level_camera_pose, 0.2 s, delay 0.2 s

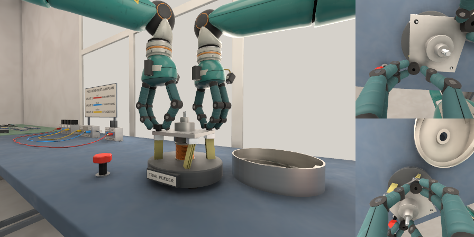R 77 17 395, 0 100 0, 49 0 -87, 18, tips 0 -18 145, 12 17 146, -12 18 146. L -43 17 366, 0 100 0, 84 0 -54, 22, tips 0 20 145, 12 -19 147, -12 -19 146. Base. Camera 145, 0 2 100, 100 0 0
R519504349500600500549500413018t500500500i500500500m500500500 L489504342500600500584500446022t500500500i500500500m500500500 B500500500

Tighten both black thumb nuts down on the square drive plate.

R520504349500600500508500400000t500535478i500473487m500471486 L490504342500600500599500486025t500501500i500499500m500499500
